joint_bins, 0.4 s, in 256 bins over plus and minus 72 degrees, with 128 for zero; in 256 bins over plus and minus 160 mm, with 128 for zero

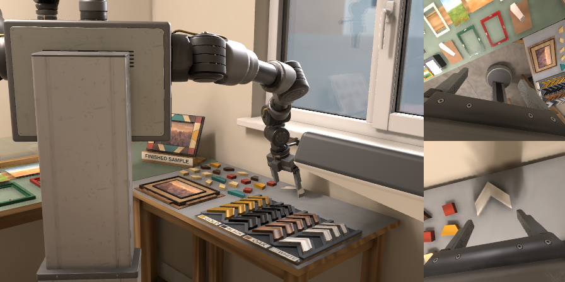R joints 74 50 -114 59 -45 -10 -24, 571 -604 43, 21 -28 -94, -79 -61 1, 95. L joints 134 15 -133 76 -74 48 142, 588 235 498, 0 0 -100, 0 -100 0, 110. Torso joints 856. Base. Camera -1146 -184 619, 97 -8 -23, -8 -100 2

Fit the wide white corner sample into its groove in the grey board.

126 125 127 121 130 131 126 220 128 128 128 128 128 128 128 255 128 128 128 128
